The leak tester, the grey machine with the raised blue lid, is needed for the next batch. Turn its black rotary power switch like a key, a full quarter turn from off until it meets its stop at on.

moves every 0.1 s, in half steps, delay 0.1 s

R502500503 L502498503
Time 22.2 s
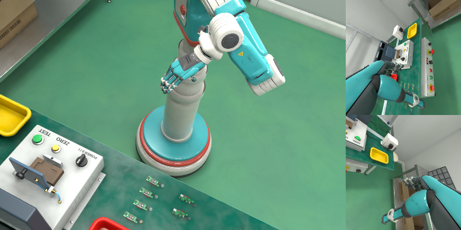C555 R456625431500600500406500466063t510492581i514569582m503570583r492570580l481569568e468603489 L519641371500600500594500534064t510508581i514431582m503430583r492430580l481431568e573643383

R502504503 L502504503e493508497
R499520503e499518498 L501518502e485530495
R499536503e496534498 L499536503e481550496
R501546502e494544499 L499546503e480560499
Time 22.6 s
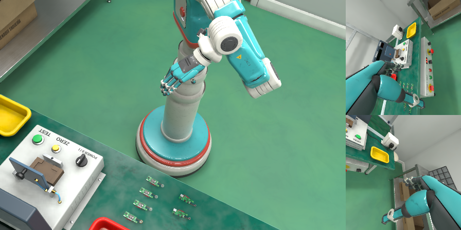C555 R456628431500600500406500466063t510492581i514569582m503570583r492570580l481569568e468605489 L519644371500600500594500534064t510508581i514431582m503430583r492430580l481431568e572646383

R502550503e494546499 L501550502e482562502
R502546503e494542499 L502546503e484558501
R502536503e496538498 L502534503e484548494
R502518503e498526497 L504518502e485530491
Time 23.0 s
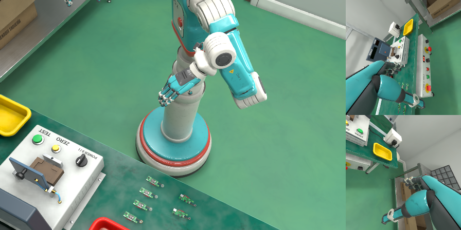C555 R456639431500600500406500466063t510492581i514569582m503570583r492570580l481569568e466616490 L519656371500600500594500534064t510508581i514431582m503430583r492430580l481431568e568661383

Le491512494
R504498502
hold
hold
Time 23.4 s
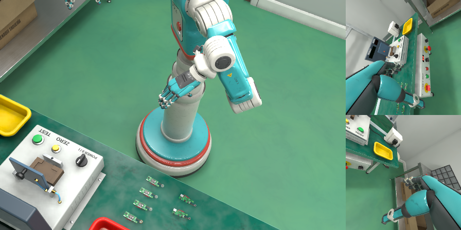C555 R456639431500600500406500466063t510492581i514569582m503570583r492570580l481569568e466617489 L519656371500600500594500534064t510508581i514431582m503430583r492430580l481431568e566663382

L498502501500498500500t500499500i500501500m500501500r500501500l500501500
L487510492500490504500t500488501i500512501m500512500r500512500l500509504e507500503
L474518481499482510500t500487501i500513501e510498505
L460524471500470514500t500487500i500512500m500512500r500511500l500508503e507500503
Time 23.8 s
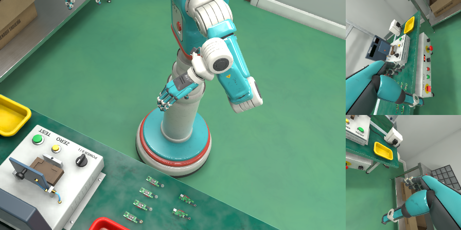C555 R456640431500600500406500466063t510492581i514569582m503570583r492570580l481569568e466617489 L516658368497600500591503541050t510499582i514440583m503439583r492439580l481438571e568663383

L449528462502462518500t500490500i500510500m500512500r500512500l501509501
L438526456502456522500t500499500i500501500m500503500r500506500l500506501
L432522454504450524500t501488498i500506499m500505499r500507500l500507500e470498484
L428514456505448523500t500495500i500504500m500504500e462490475
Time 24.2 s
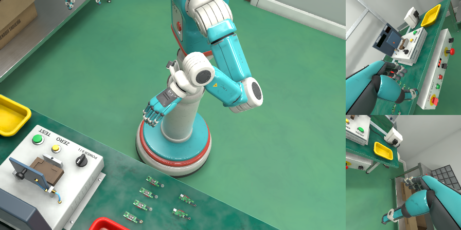C555 R456640431500600500406500466063t510492581i514569582m503570583r492570580l481569568e466617489 L503664359482598499573514567034t510491582i514447583m503447583r492448580l482446572e565663381

L430508457508448523500t501488498i500508499m500504499
L432504461509448521500t499501500i500502500m500503500l500501500
L434500464510446520500m500501500
L441498467511444517500e433472474
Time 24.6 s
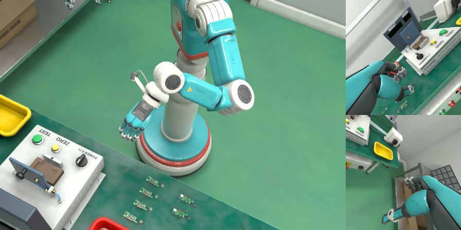C555 R456640431500600500406500466063t510492581i514569582m503570583r492570580l481569568e466617489 L489666351470595497544517588022t510483581i514453582m503451582r492451580l482450572e558659376

L447498470511444514500e417500489
L450496475512446511500
L452496481513446508500
L457496485512446507500
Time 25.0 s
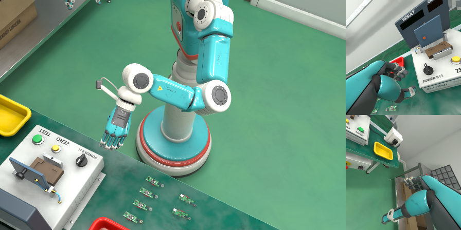C555 R456640431500600500406500466063t510492581i514569582m503570583r492570580l481569568e466617489 L476665343464593491498509600025t510487582i514452583m503452583r492451580l482450572e537658374

L463498491510446505500
L471502492509446503500
L477504494510446501500
L483506496508450497500
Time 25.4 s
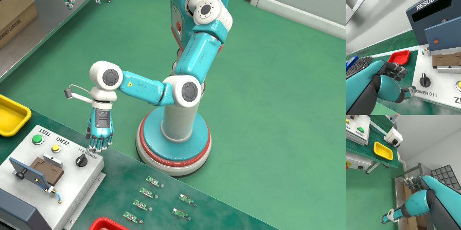C555 R456640431500600500406500466063t510492581i514569582m503570583r492570580l481569568e466617489 L469666340467593484459501591025t510487582i514452583m503452583r492451580l482450572e520656379

L489508502507456496500
L495506503505468497500
L499504503503478498500
L502502503500488500500
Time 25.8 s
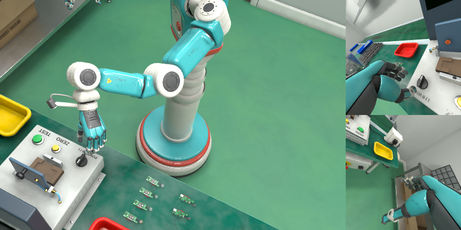C555 R456640431500600500406500466063t510492581i514569582m503570583r492570580l481569568e466617489 L467668340474594480437499578025t510487582i514452583m503452583r492451580l482450572e511652383

hold
L502498503500500500500
hold
hold
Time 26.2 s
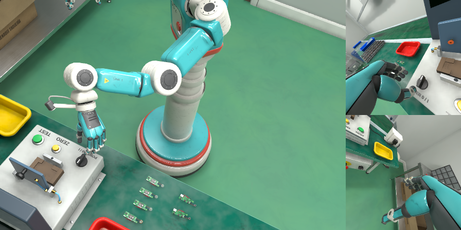C555 R456640431500600500406500466063t510492581i514569582m503570583r492570580l481569568e466617489 L467668340474594479436499577025t510487582i514452583m503452583r492451580l482450572e510652383

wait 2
L506498506
hold
L506498506
hold
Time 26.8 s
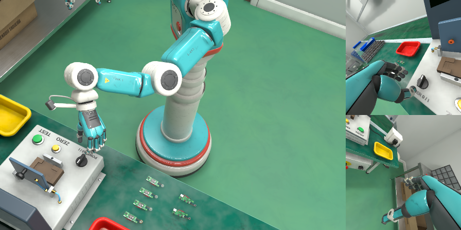C555 R456640431500600500406500466063t510492581i514569582m503570583r492570580l481569568e466617489 L467668340474594479436499577025t510487582i514452583m503452583r492451580l482450572e511652383

hold
L499512498
L493526493
L492536491
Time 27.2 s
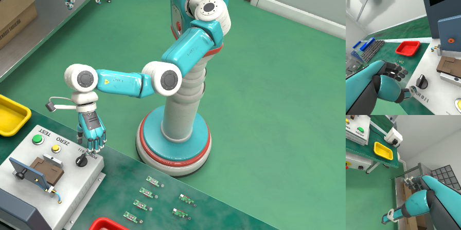C555 R456640431500600500406500466063t510492581i514569582m503570583r492570580l481569568e466617489 L466671339474594479436499577025t510487582i514452583m503452583r492451580l482450572e510652383

L493536493t500495500i500506500m500506500r500506500l500506500
L495532496t501494500i500505500m500504500
L497524499t501486497i500507498m500504499r500506500l500506500
L501516502t500497500i500505500m500505500r500506500l500505500
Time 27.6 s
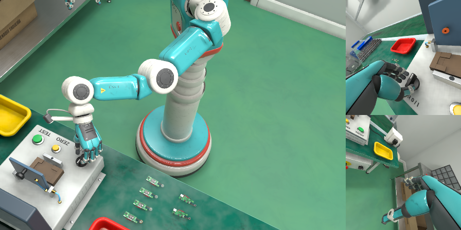C555 R456640431500600500406500466063t510492581i514569582m503570583r492570580l481569568e466617489 L464678337474594479436500577014t510480581i514457582m503456582r492457580l481455572e508653385

L502508503t500499501i500502501l500505500
Lt500506502i500497501
L502500503t500496499i500503499m500500499r500503500l501503500
L502500503501508502500t502482493i500510496m500503499
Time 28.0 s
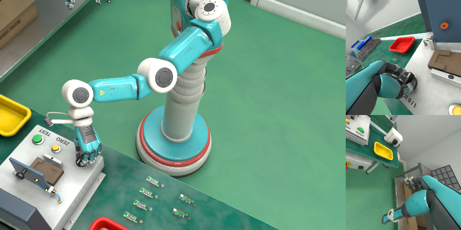C555 R456640431500600500406500466063t510492581i514569582m503570583r492570580l481569568e466617489 L464679337474594479436500577012t510481582i514457583m503460582r492461581l481460572e508653386

L505500504501518502500t504469483i499519492m500508497r500503500l500502500
L505498504500530500500t504471481i499520490m500509496r500504499l500503500
L504498502500542500500t502476486i499519492m500506498r501507497
L504498502500556500500t502475484i499520491r501508497
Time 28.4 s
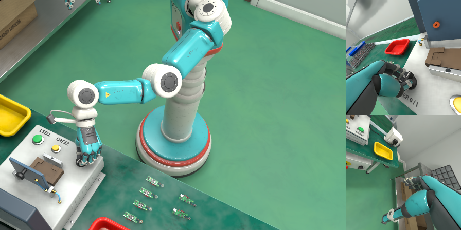C555 R456640431500600500406500466063t510492581i514569582m503570583r492570580l481569568e466617489 L464679337471594486453499588003t512474581i513459582m502463581r491463581l482463572e513656383

L504498502500564500500t501474483i500521490m501506498r501506497e549512476
L503498501500566500500t499478486i501519491m501504498r501502499
L503498501500568500500t496486493i502513495m501501499r500499501
L501498502501568502500t496486493r500498501
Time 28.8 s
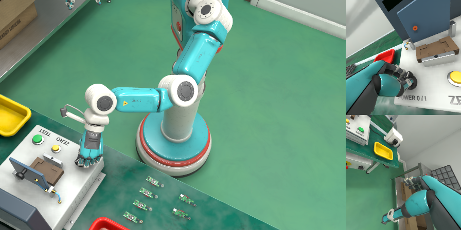C555 R456640431500600500406500466063t510492581i514569582m503570583r492570580l481569568e466617489 L464679337467595499493499600003t513474581i514459583m503464581r492469578l482464572e522658379

L503498501501568502500t496491496i499510497m500501500
L503498501498568501500t498490495m500502499r500502499
L501500502498566501500t499490496i498507498
L501500502500560500500t501488495i499505498m500504498r501506497
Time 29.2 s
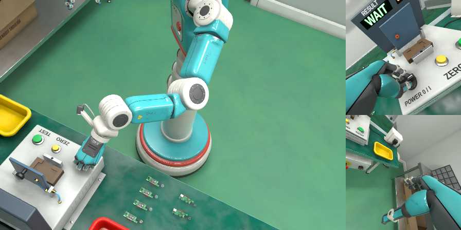C555 R456640431500600500406500466063t510492581i514569582m503570583r492570580l481569568e466617489 L464679337471594516548499588004t509475581i514462582m503462582r491465580l482464572e528657375

L501498502500552500500t502482492i499509496m500505498r501506497
L502498503500540500500t501483492r501504498
L502498503500528500500t500486494i500508497m500502499r501502499
L502498503500516500500t499486494i501509497r501501500
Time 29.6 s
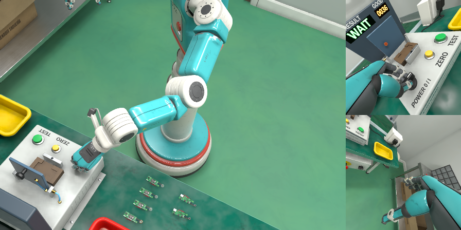C555 R456640431500600500406500466063t510492581i514569582m503570583r492570580l481569568e466617489 L464679337477594525572499570004t511475581i513461582m503463581r492468578l482464572e526654375

hold
Lr499500500
Lt498485493
Lt498488495i499508497r500501500
Lt499496499i500503499m500501500r501500500
L503496505t500501500i500499500m500499500r501499500l500499500
Lt500503500i501497500m500497500r500496500l500496500
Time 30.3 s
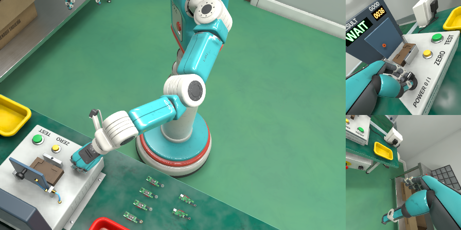C555 R456640431500600500406500466063t510492581i514569582m503570583r492570580l481569568e466617489 L464679337478594525574499568005t511476581i514460583m502463581r492468579l482464572e525653375

L503492505t500505500i500495500m500494500r500494501l500495500
L505480504t499517500i500483499m500485501r500479502l500485501
L509466503i500486500l501485501
L516448506t499512500m500488501r500485500l500487500
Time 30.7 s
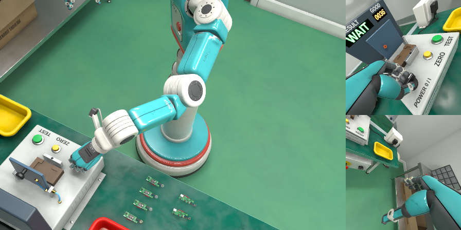C555 R456640431500600500406500466063t510492581i514569582m503570583r492570580l481569568e466617489 L465676337478594525574499568025t511486582i514449583m502453582r492455581l482454573e526652375

L525430513i500498500r499493499l500492499
L535420528
L543422541
L544436546m500499500
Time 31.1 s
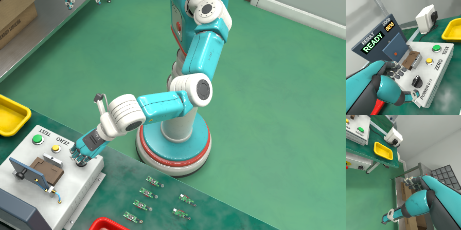C555 R456640431500600500406500466063t510492581i514569582m503570583r492570580l481569568e466617489 L470662340478594525574499568040t510494582i514444583m502445583r492444580l482443572e533649372

L536454541
L522476526
hold
L502498503
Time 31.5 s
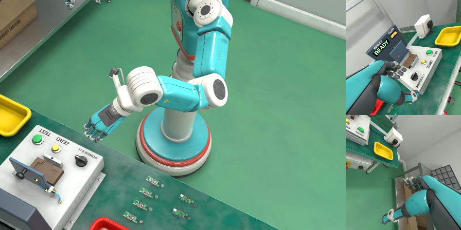C555 R456640431500600500406500466063t510492581i514569582m503570583r492570580l481569568e466617489 L476654346478594525574499568041t510494582i514444583m502444583r491444580l482443572e538648371

hold
hold
hold
hold
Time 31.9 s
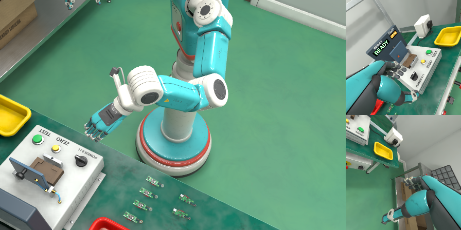C555 R456640431500600500406500466063t510492581i514569582m503570583r492570580l481569568e466617489 L476654346478594525574499568041t510494582i514444583m502444583r491444580l482443572e538648371

hold
hold
hold
hold
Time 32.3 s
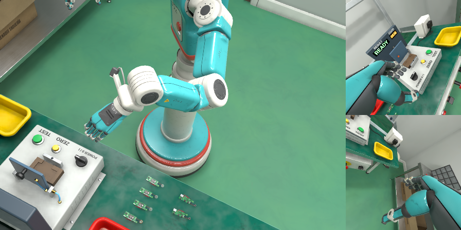C555 R456640431500600500406500466063t510492581i514569582m503570583r492570580l481569568e466617489 L476654346478594525574499568041t510494582i514444583m502444583r491444580l482443572e538648371

hold
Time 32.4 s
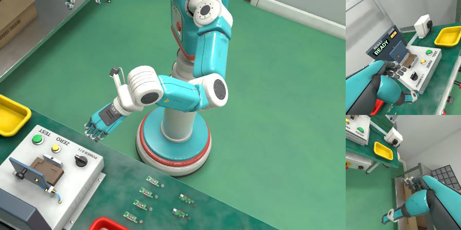C555 R456640431500600500406500466063t510492581i514569582m503570583r492570580l481569568e466617489 L476654346478594525574499568041t510494582i514444583m502444583r491444580l482443572e538648371

hold
hold
hold
hold
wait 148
done
